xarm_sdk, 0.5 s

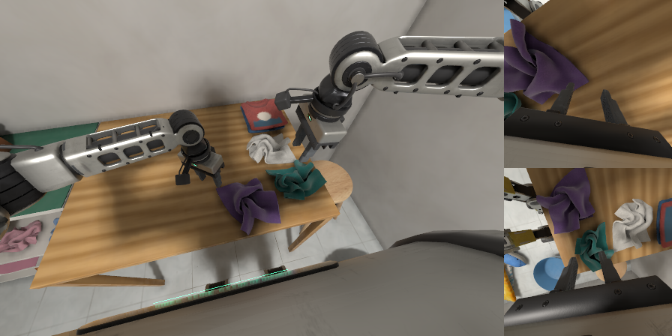R 359 -193 222, 9 10 -99, 100 -1 9, 39. L 407 56 86, -2 -4 -100, 61 79 -5, 50. Base. Head -12 55. Camera 111 -15 542, 56 -12 -82, -21 -98 0
right.set_servo_cartesian([359.0, -193.1, 222.2, 174.9, -6.0, 89.9])
right.set_gripper_position(305)
left.set_servo_cartesian([406.7, 56.3, 85.6, -177.3, 0.4, 142.3])
left.set_gripper_position(388)
base.move(0.0, 0.0, 0.0)
head.move(-12.0, 55.0)

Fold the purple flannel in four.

right.set_servo_cartesian([358.7, -193.2, 222.1, 174.9, -6.0, 89.9])
left.set_servo_cartesian([410.3, 46.0, 35.2, -177.1, -0.1, 146.8])
base.move(-0.2, 0.0, 0.0)
